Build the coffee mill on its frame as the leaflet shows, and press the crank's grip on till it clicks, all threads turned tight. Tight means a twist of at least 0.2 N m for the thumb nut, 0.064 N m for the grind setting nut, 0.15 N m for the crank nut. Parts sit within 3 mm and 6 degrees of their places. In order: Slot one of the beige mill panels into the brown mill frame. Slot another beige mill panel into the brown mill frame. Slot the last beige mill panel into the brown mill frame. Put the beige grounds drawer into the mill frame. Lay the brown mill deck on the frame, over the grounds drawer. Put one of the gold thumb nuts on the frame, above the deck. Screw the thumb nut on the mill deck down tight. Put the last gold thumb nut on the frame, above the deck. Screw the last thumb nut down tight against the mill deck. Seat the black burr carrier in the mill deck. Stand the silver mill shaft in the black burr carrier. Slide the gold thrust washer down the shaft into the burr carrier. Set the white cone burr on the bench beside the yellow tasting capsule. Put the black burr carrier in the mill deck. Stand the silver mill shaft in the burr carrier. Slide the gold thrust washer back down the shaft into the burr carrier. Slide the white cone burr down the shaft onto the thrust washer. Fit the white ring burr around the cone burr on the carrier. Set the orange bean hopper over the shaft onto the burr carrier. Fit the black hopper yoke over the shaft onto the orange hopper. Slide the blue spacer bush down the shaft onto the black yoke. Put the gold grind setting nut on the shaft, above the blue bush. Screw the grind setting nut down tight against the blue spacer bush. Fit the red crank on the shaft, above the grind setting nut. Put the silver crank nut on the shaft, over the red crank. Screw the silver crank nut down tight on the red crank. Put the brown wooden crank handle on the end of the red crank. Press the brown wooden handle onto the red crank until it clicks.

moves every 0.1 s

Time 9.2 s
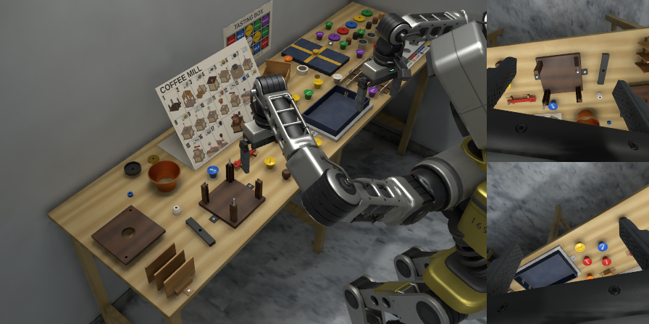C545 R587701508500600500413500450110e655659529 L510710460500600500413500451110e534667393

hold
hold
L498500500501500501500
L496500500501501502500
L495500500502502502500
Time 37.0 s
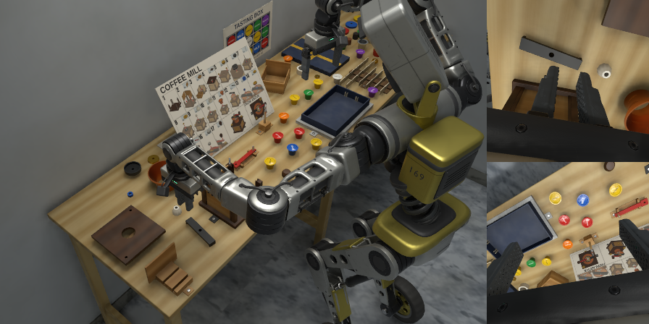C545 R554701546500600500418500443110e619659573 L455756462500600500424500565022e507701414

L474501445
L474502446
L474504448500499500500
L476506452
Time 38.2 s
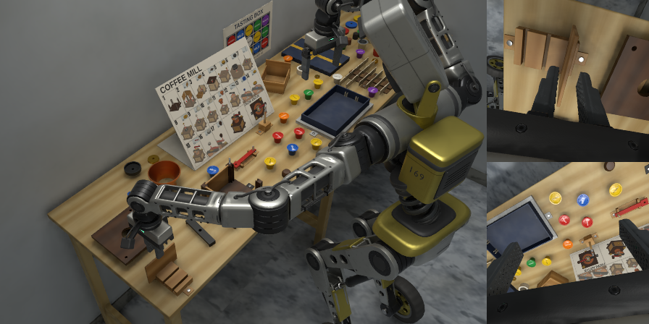C545 R554701546500600500418500443110e619659573 L439763430500600500423500564022e509700413

L500520501500501500500
L500521501e496506502
L500517500e498506501
L500512500
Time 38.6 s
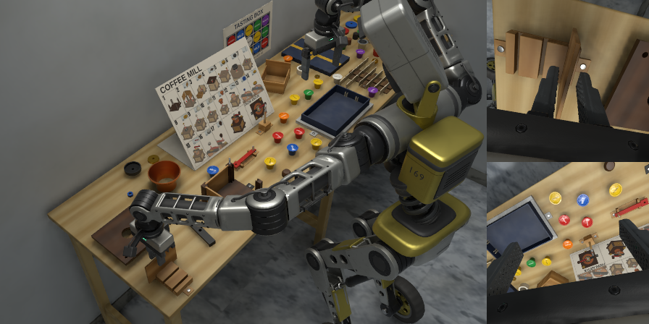C545 R554701546500600500418500443110e619659573 L439771431500600500424500565022e508701414

L500506500
hold
hold
L500500500500500500478
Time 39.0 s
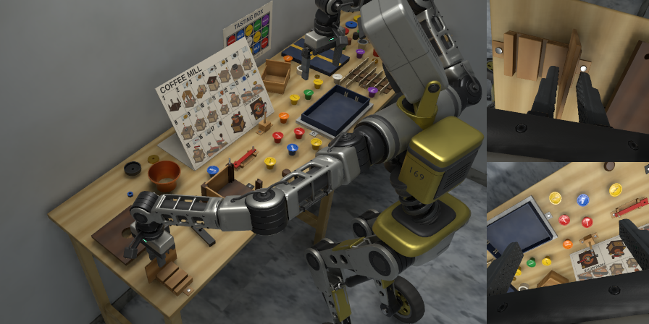C545 R554701546500600500418500443110e619659573 L439772431500600500424500565020e507702414

hold
hold
hold
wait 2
L500492500
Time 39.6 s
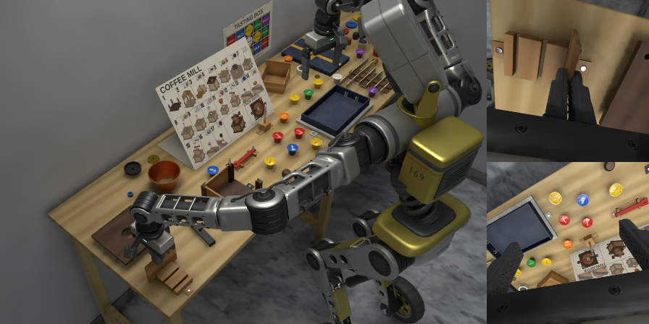C545 R554701546500600500418500443110e619659573 L439771431500600500424500565004e507702414

L500484501
L499477503500502500500
L499473507500505500500
L502471516500509500500
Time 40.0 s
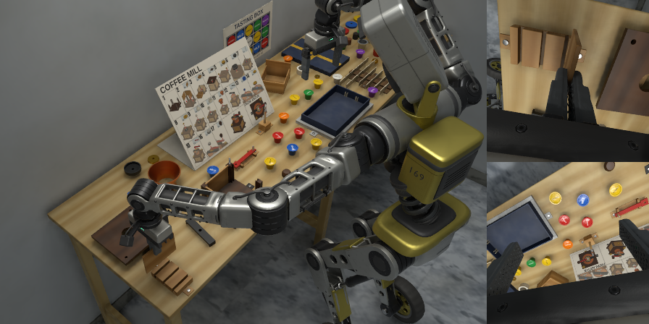C545 R554701546500600500418500443110e619659573 L439761433500600500428500569004e508701414

L507472527500513500500
L514475537500518500500
L521477545500522499500
L527480547500525499500
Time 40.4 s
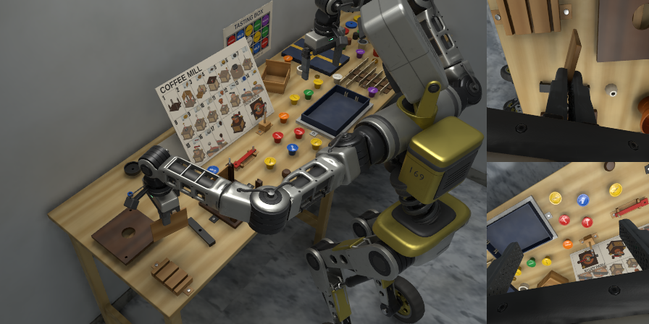C545 R554701546500600500418500443110e619659573 L446750450500600500451500587004e508700414

L531483548500527500500e498505501
L534486547501529500500e497506502
L535488546501530499500
L536491546500530499500
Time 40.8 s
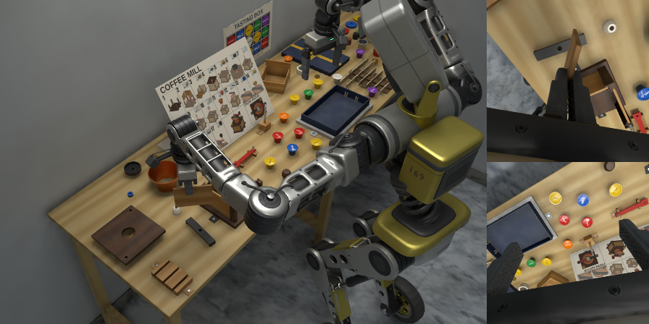C545 R554701546500600500418500443110e619659573 L461744470499600500493500600004e507701415

L537492546500530499500
L538494545500530499500
L539496545500529499500
L539499544501527499500
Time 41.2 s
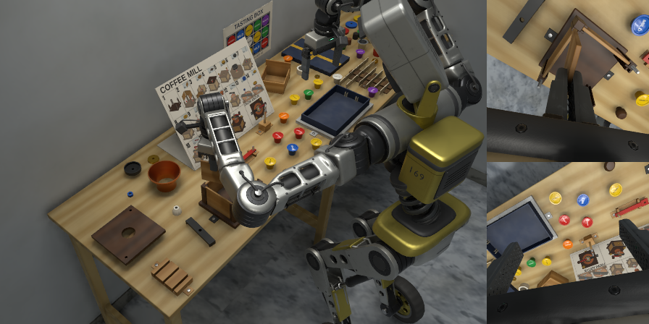C545 R554701546500600500418500443110e619659573 L479741490500600499537501593004e501705422

L539502543501524500500
L536508539500520500500
L531512533500516499500
L521516522500511499500
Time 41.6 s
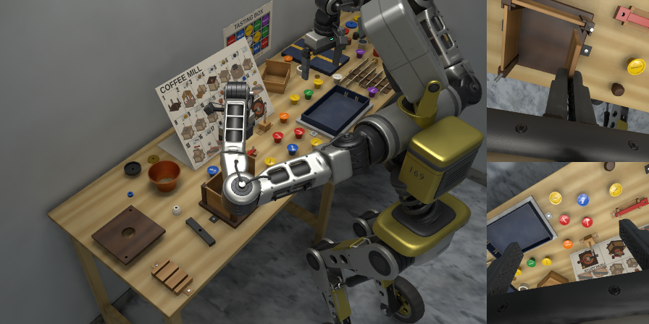C545 R554701546500600500418500443110e619659573 L493745505500600500562500579004e494711435

L512516512500507500500
L505510505
hold
hold
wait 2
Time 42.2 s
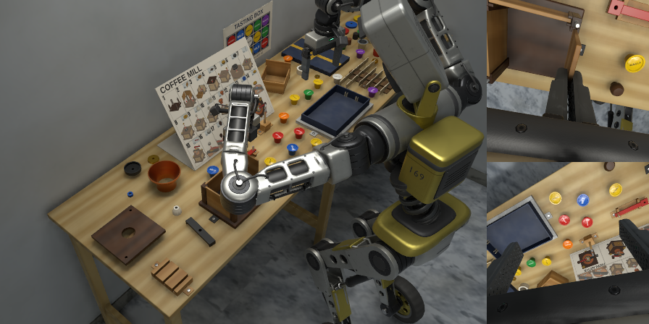C545 R554701546500600500418500443110e619659573 L496749507500600500565501576004e493712438

L500503500500500499500
L500505500
L500506500
L500505500501501500500
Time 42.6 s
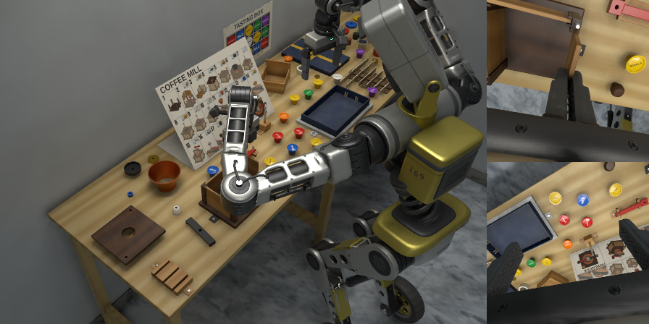C545 R554701546500600500418500443110e619659573 L495751507501600500565500576004e493713437

hold
L500501499500500500500
L500500500
hold
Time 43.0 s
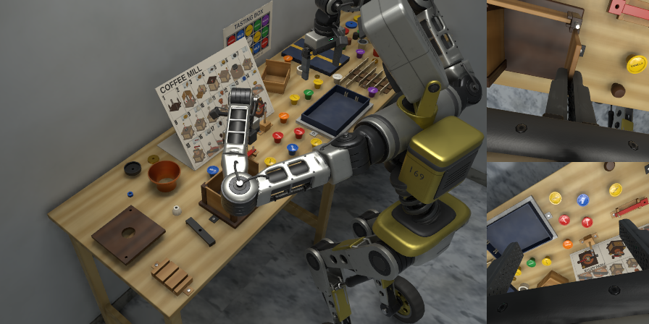C545 R554701546500600500418500443110e619659573 L496751507501600500565499576004e493712437

L500501500
L500507500
L500515500
L500523500
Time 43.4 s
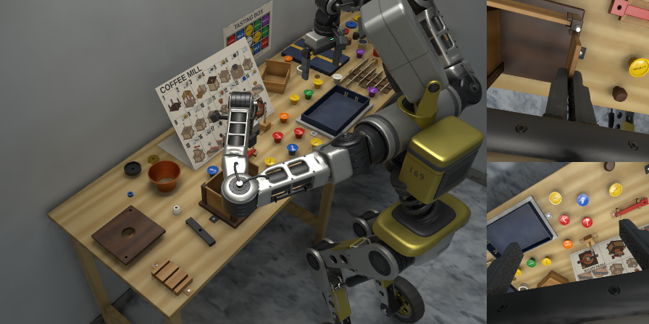C545 R554701546500600500418500443110e619659573 L496756507501600500565500576004e493713436

L500529499
L500529500
L500525500
L500517500
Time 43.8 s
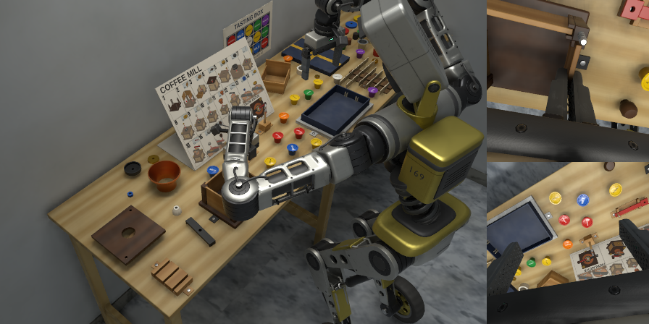C545 R554701546500600500418500443110e619659573 L496768507501600500565499576004e494714435

L500510500
L500505500
hold
hold
